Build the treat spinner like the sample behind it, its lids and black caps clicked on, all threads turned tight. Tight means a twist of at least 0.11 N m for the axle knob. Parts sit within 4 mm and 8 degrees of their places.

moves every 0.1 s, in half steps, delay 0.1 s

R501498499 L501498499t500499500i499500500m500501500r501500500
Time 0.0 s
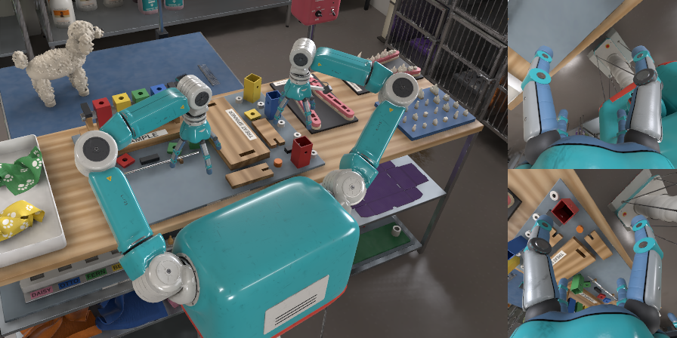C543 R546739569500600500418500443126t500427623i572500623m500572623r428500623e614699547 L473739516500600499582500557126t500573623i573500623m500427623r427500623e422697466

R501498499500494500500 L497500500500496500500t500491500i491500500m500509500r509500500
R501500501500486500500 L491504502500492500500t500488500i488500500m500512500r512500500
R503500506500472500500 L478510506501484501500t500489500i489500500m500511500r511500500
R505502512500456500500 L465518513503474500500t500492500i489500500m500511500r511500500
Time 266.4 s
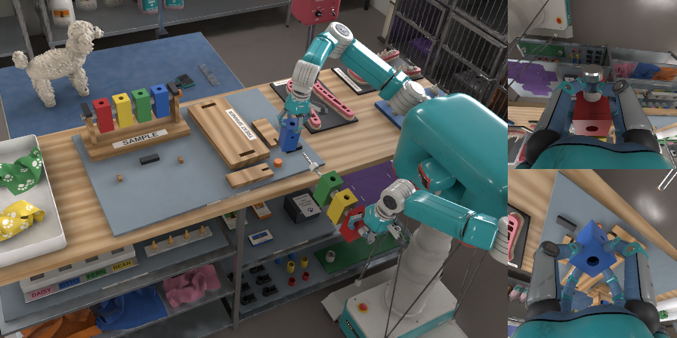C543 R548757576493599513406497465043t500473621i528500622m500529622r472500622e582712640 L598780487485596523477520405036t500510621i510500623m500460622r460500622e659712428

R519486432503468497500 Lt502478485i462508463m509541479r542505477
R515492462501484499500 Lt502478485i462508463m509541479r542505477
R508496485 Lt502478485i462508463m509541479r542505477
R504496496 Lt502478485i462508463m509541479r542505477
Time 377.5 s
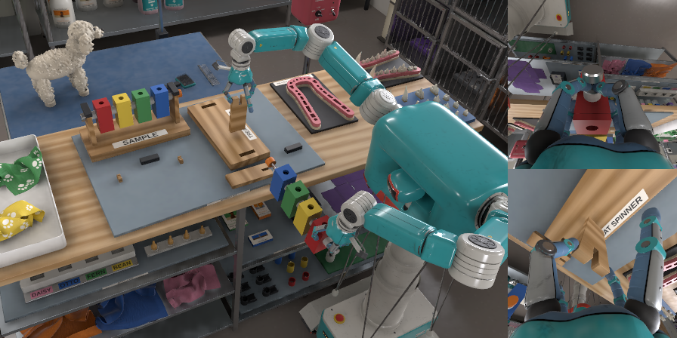C543 R502758613500600500588500548056t500466623i583500618m500535623r413500617e568717645 L570779474485596526476521405036t500509621i510500623m500460623r460500622e632711414

Lt502478485i463508467m508543477r543504476 B501500501
Lt502478485i463508467m508543477r543504476 B502500501
Lt502478485i463508467m508543477r543504476 B502500501
Lt502478485i463508467m508543477r543504476 B503500501
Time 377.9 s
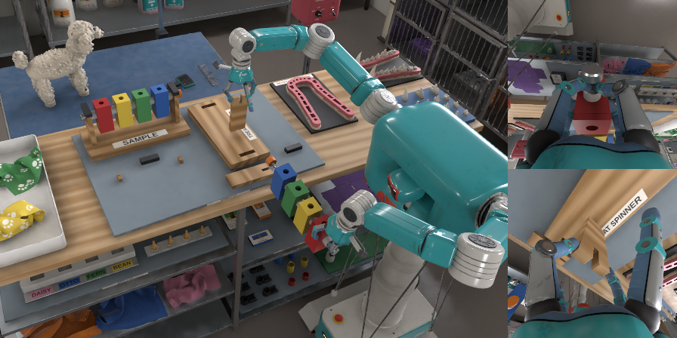C543 R502758613500600500588500548056t500466623i583500618m500535623r413500617e567717645 L570778474485595525476521405036t500509621i510500623m500460623r461500622e631712414

Lt502478485i463508467m508543477r543504476 B503500501
Lt502478485i463508467m508543477r543504476 B503500501
Lt502478485i463508467m508543477r543504476 B504500501
Lt502478485i463508467m508543477r543504476 B505500501
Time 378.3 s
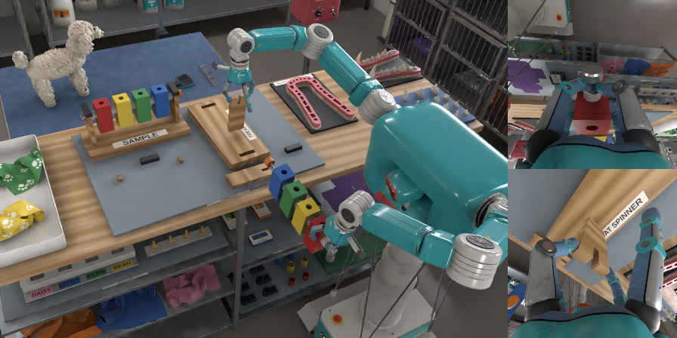C543 R501757613500600499588501548056t500466623i583500618m500535623r413500617e566717644 L569778473485596525476521405036t500509621i510500623m500460623r461500622e630712413

Lt502478485i463508467m508543477r543504476 B506500501
Lt502478485i463508467m508543477r543504476 B507500501
Lt502478485i463508467m508543477r543504476 B507500501
Lt502478485i463508467m508543477r543504476 B507500501
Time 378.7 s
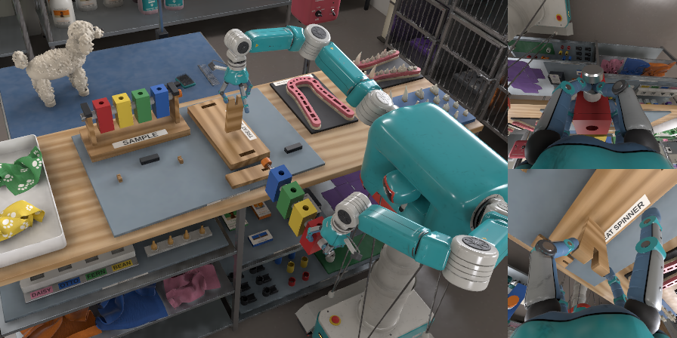C543 R498758611500600499588501548056t500466623i583500618m500535623r413500617e563717643 L566778472485596525476521405036t500509621i510500623m500460623r461500622e627712412

Lt502478485i463508467m508543477r543504476 B508500501
Lt502478485i463508467m508543477r543504476 B508500500
Lt502478485i463508467m508543477r543504476 B508500500
Lt502478485i463508467m508543477r543504476 B509500500
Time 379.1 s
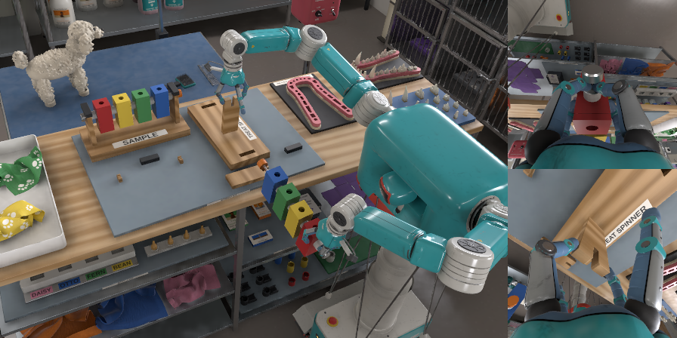C543 R495758609500600499588501548056t500466623i583500618m500535623r413500617e560717641 L563778470485596525476521405036t500509621i510500623m500460623r461500622e624712410

Lt502478485i463508467m508543477r543504476 B510500500
Lt502478485i463508467m508543477r543504476 B510500500
Lt502478485i463508467m508543477r543504476 B510500500
Lt502478485i463508467m508543477r543504476 B510500500
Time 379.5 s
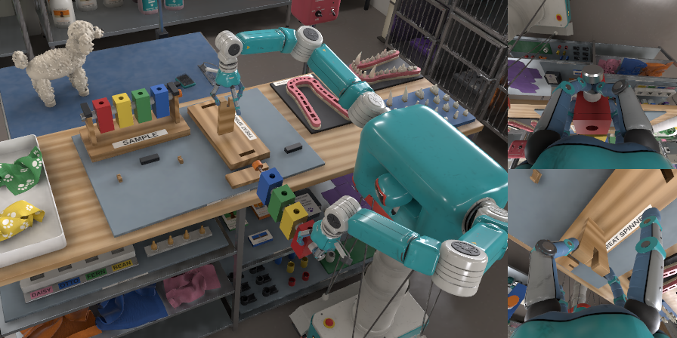C543 R491758608500600499588501548056t500466623i583500618m500535623r413500617e556717639 L559778468485596525476521405036t500509621i510500623m500460623r461500622e621712408

Lt502478485i463508467m508543477r543504476 B510500500
Lt502478485i463508467m508543477r543504476 B511500500
Lt502478485i463508467m508543477r543504476 B511500500
Lt502478485i463508467m508543477r543504476 B511500500
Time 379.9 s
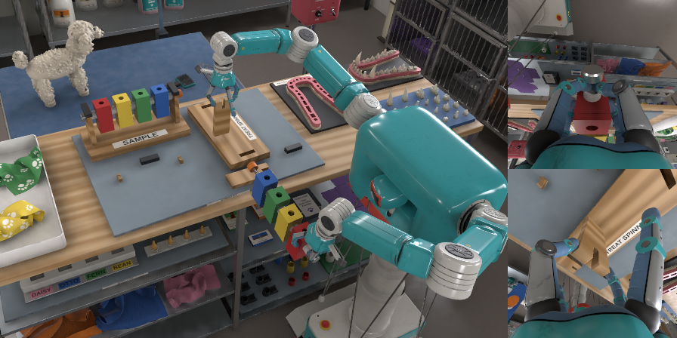C543 R488757606500600499588501548056t500466623i583500618m500535623r413500617e553717638 L556778466484595525476521405036t500509621i510500623m500460623r461500622e617712406

Lt502478485i463508467m508543477r543504476 B511500500
Lt502478485i463508467m508543477r543504476 B511500500
Lt502478485i463508467m508543477r543504476 B511500500
Lt502478485i463508467m508543477r543504476 B510500500
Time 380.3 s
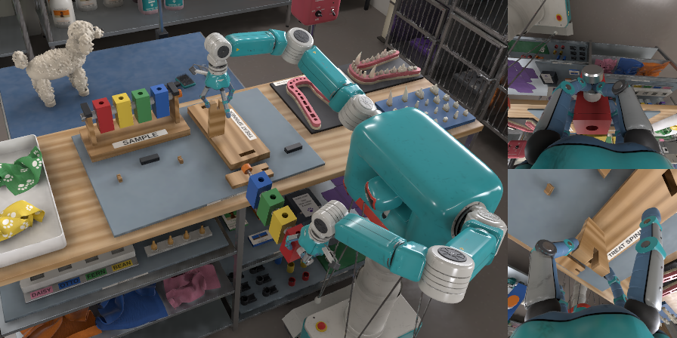C543 R483757603500600499588501548056t500466623i583500618m500535623r413500617e548717635 L551778464485596525476521405036t500509621i510500623m500460623r461500622e612712404

Lt502478485i463508467m508543477r543504476 B510500500
Lt502478485i463508467m508543477r543504476 B511500500
Lt502478485i463508467m508543477r543504476 B511500500
Lt502478485i463508467m508543477r543504476 B510500500
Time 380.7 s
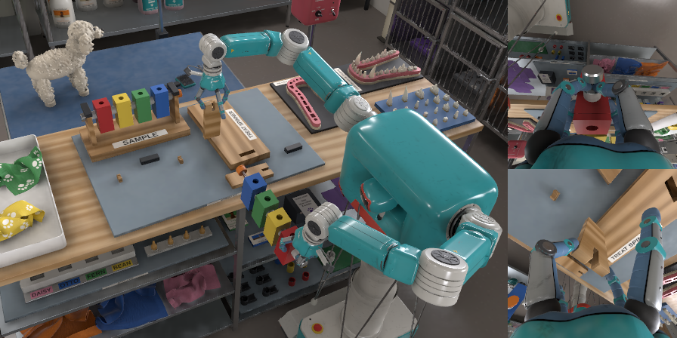C543 R479758601500600499588501548056t500466623i583500618m500535623r413500617e544717633 L547778462485595525476521405036t500509621i510500623m500460623r461500622e608712402

Lt502478485i463508467m508543477r543504476 B510500500
Lt502478485i463508467m508543477r543504476 B510500500
Lt502478485i463508467m508543477r543504476 B510500500
Lt502478485i463508467m508543477r543504476 B509500500
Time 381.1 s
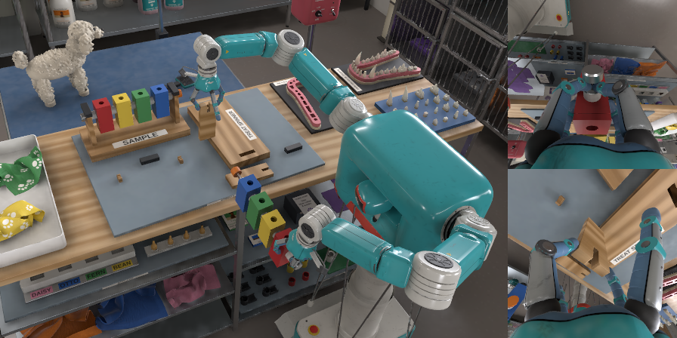C543 R475757599500600499588501548056t500466623i583500618m500535623r413500617e540717631 L543778460485595525476521405036t500509621i510500623m500460623r461500622e604712400

Lt502478485i463508467m508543477r543504476 B509500500
Lt502478485i463508467m508543477r543504476 B509500500
Lt502478485i463508467m508543477r543504476 B508500500
Lt502478485i463508467m508543477r543504476 B507500500
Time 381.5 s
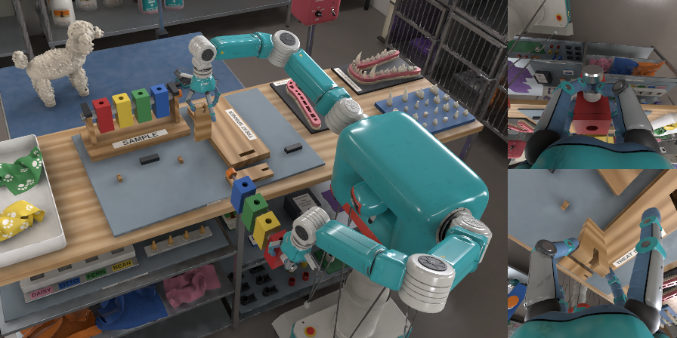C543 R471758597500600500588501548056t500466623i583500618m500535623r413500617e536717629 L539778458485595525476521405036t500509621i510500623m500460623r461500622e601712398

Lt502478485i463508467m508543477r543504476 B507500499
Lt502478485i463508467m508543477r543504476 B507500499
Lt502478485i463508467m508543477r543504476 B506500499
Lt502478485i463508467m508543477r543504476 B506500499
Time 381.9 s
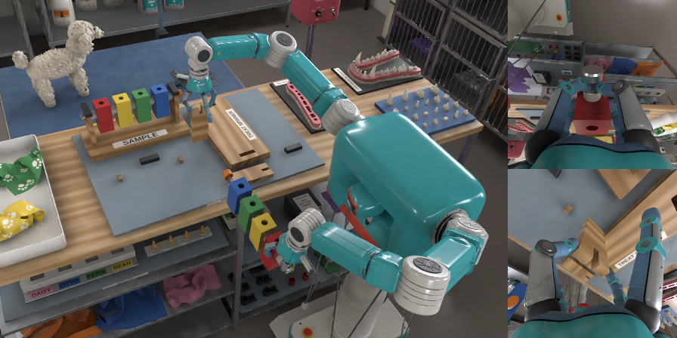C543 R469758596500600500588501548056t500466623i583500618m500535623r413500617e534717628 L537778457485595525476521405036t500509621i510500623m500460623r461500622e598712397

Lt502478485i463508467m508543477r543504476 B505500499
Lt502478485i463508467m508543477r543504476 B504500499
Lt502478485i463508467m508543477r543504476 B504500499
Lt502478485i463508467m508543477r543504476 B503500499
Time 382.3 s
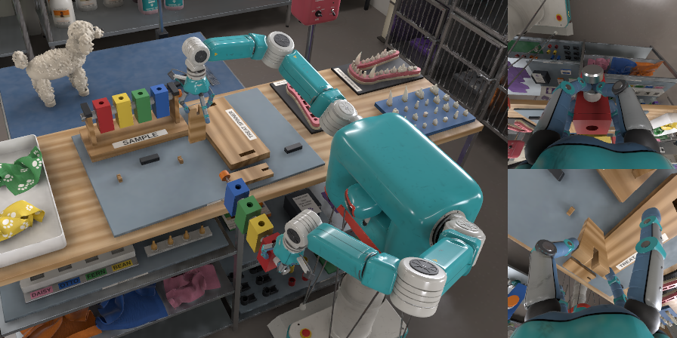C543 R467757595500600499588501548056t500466623i583500618m500535623r413500617e532717627 L535778456484596525476521405036t500509621i510500623m500460623r461500622e596712396

Lt502478485i463508467m508543477r543504476 B503500499
Lt502478485i463508467m508543477r543504476
Lt502478485i463508467m508543477r543504476 B501500499
Lt502478485i463508467m508543477r543504476
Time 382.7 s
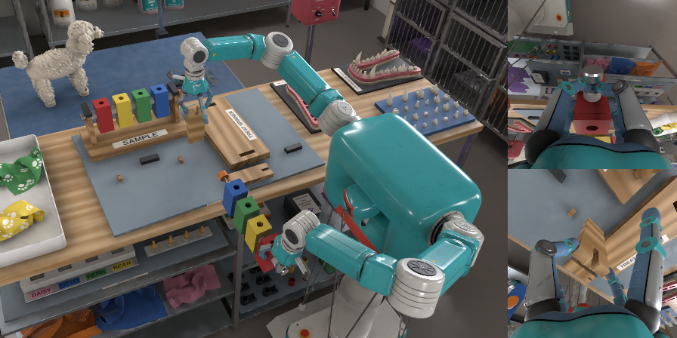C543 R466758595500600500588501548056t500466623i583500618m500535623r413500617e531717627 L534778456485596525476521405036t500509621i510500623m500460623r461500622e596712395

Lt502478485i463508467m508543477r543504476 B504500500
Lt502478485i463508467m508543477r543504476 B516500500
Lt502478485i463508467m508543477r543504476 B529500500
Lt502478485i463508467m508543477r543504476 B537499500
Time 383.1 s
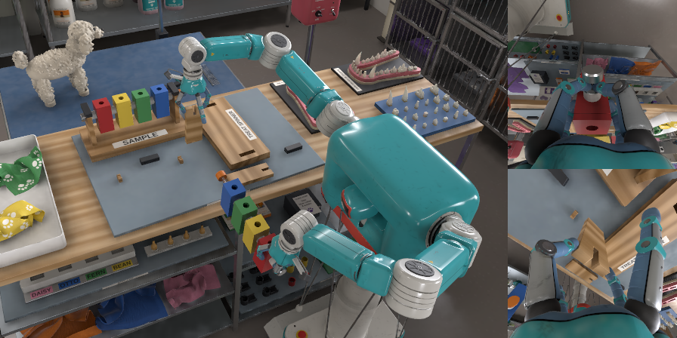C543 R461757592499600499588501548056t500466623i583500618m500535623r413500617e525717623 L529778453484595525475521405036t500509621i510500623m500460623r461500622e589711392

Lt502478485i463508467m508543477r543504476 B536499499
Lt502478485i463508467m508543477r543504476 B526499501
Lt502478485i463508467m508543477r543504476
Lt502478485i463508467m508543477r543504476
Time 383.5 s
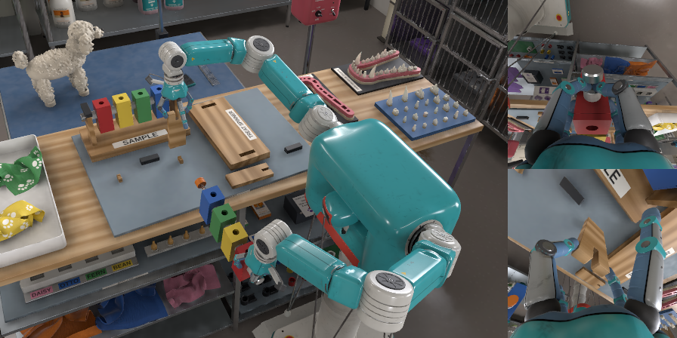C543 R450758587500600500588500547056t500466623i583500618m500535623r413500617e516717619 L518778448485596525475521405036t500509621i510500623m500460623r461500622e579711387

Lt502478485i463508467m508543477r543504476
Lt502478485i463508467m508543477r543504476
Lt502478485i463508467m508543477r543504476
Lt502478485i463508467m508543477r543504476
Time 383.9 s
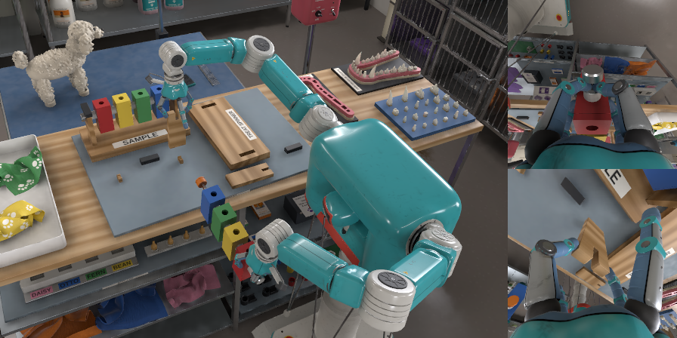C543 R450758587500600500588500548056t500466623i583500618m500535623r413500617e516717618 L518778447485596525476521405036t500509621i510500623m500460623r461500622e579712387

Lt502478485i463508467m508543477r543504476
Lt502478485i463508467m508543477r543504476
Lt502478485i463508467m508543477r543504476
Lt502478485i463508467m508543477r543504476
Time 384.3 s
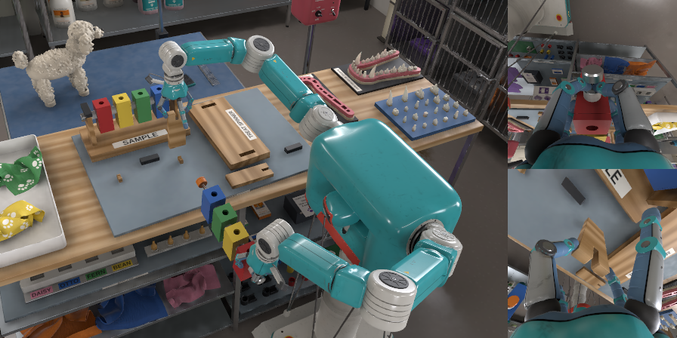C543 R450758587500600499588501548056t500466623i583500618m500535623r413500617e515717618 L518778448485595525476521405036t500509621i510500623m500460623r461500622e580712387

L503496500500500500500t502478485i463508467m508543477r543504476 B500500500
L504496502t502478485i463508467m508543477r543504476
Lt502478485i463508467m508543477r543504476
R503496503 Lt502478485i463508467m508543477r543504476
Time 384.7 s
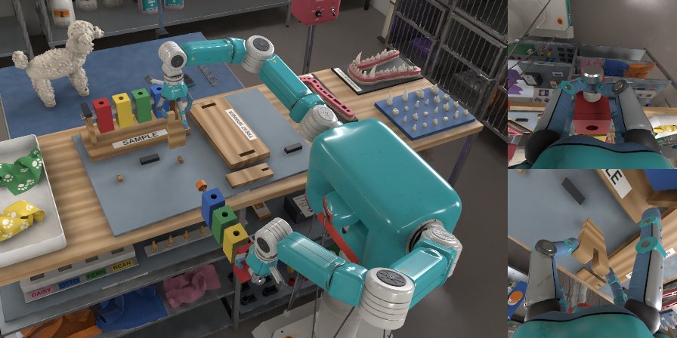C543 R450758587500600499588501548056t500466623i583500618m500535623r413500617e515717618 L519779448486596523476519405036t500509621i510500623m500460623r461500622e579711388

R507494510 L501490501508500506500t502478485i463508467m508543477r543504476
R512494522 L501488501510500508500t502478485i463508467m508543477r543504476
R521492543499500501500 Lt502478485i463508467m508543477r543504476
R528490566497498503500 Lt502478485i463508467m508543477r543504476
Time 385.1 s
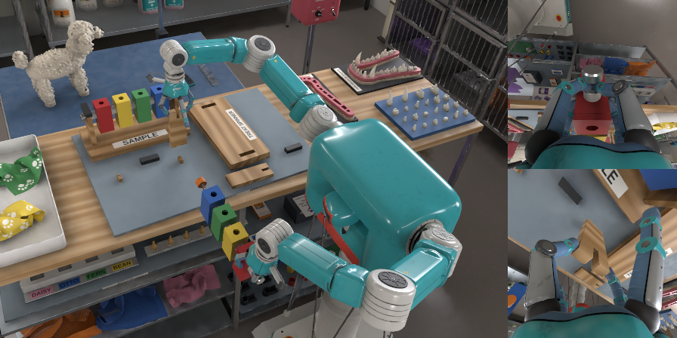C543 R452757592499600499588501548056t500466623i583500618m500535623r413500617e518717621 L518778448484595525476521405036t500509621i510500623m500460623r461500622e580711387

R536490584496498501500 Lt502478485i463508467m508543477r543504476
R539490594496498501500 Lt502478485i463508467m508543477r543504476
R539488600 Lt502478485i463508467m508543477r543504476
R542488603497500503500 Lt502478485i463508467m508543477r543504476
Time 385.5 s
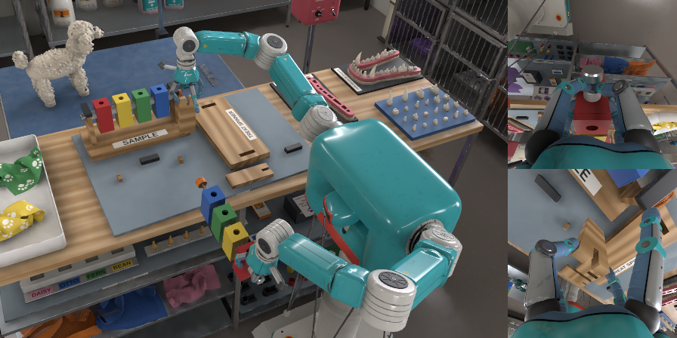C543 R460755611498600496587503549056t500466623i583500618m500535623r413500617e530720630 L518778448484596525476521405036t500509621i510500623m500460623r461500622e580711387

R542488600497498503500 Lt502478485i463508467m508543477r543504476
R542488600496498501500 Lt502478485i463508467m508543477r543504476
R540488601 Lt502478485i463508467m508543477r543504476
R539488600499498501500e531510513 Lt502478485i463508467m508543477r543504476
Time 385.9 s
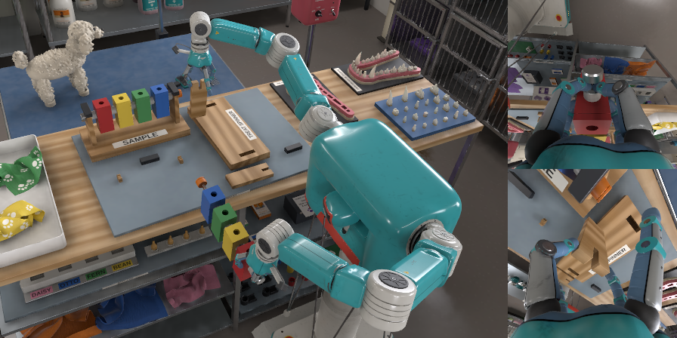C543 R468753633497600493587506550056t500466623i583500618m500535623r413500617e540722635 L518778448484596525476521405036t500509621i510500623m500460623r461500622e580711387

R538492592497498503500e524512511 Lt502478485i463508467m508543477r543504476
R534500582e518510508 Lt502478485i463508467m508543477r543504476
R527508562499500501500 Lt502478485i463508467m508543477r543504476
R518512540 Lt502478485i463508467m508543477r543504476
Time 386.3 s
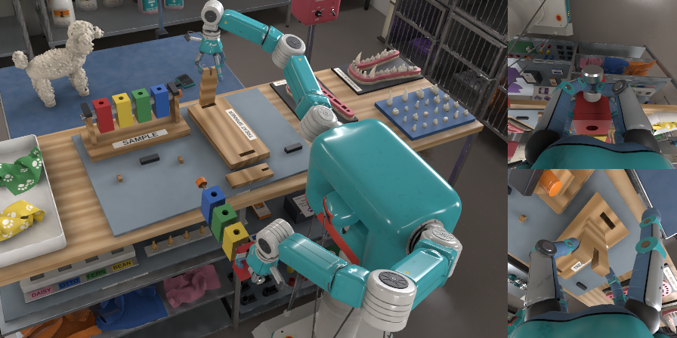C543 R475754651496600491586508550056t500466623i583500618m500535623r413500617e544724637 L518778448484596525476521405036t500509621i510500623m500460623r461500622e580711387

R509512522 Lt502478485i463508467m508543477r543504476
R504510507 Lt502478485i463508467m508543477r543504476
Lt502478485i463508467m508543477r543504476
R501500499 Lt502478485i463508467m508543477r543504476
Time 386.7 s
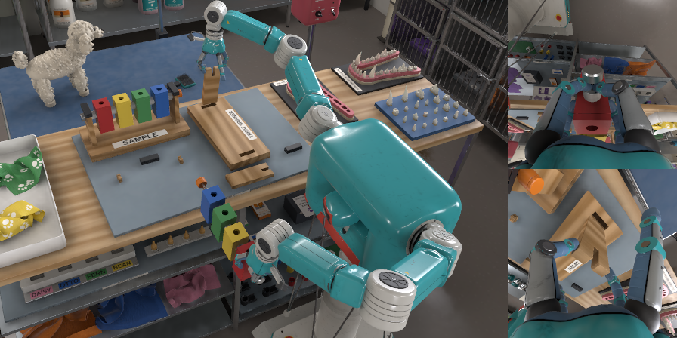C543 R476756654496600492586508550056t500466623i583500618m500535623r413500617e545724637 L518778448484596525476521405036t500509621i510500623m500460623r461500622e580711387

Lt502478485i463508467m508543477r543504476
Lt502478485i463508467m508543477r543504476
Rt500508498m500489497 Lt502478485i463508467m508543477r543504476
R504502499505498506500t500513496i501500499m500481494r499500499 Lt502478485i463508467m508543477r543504476
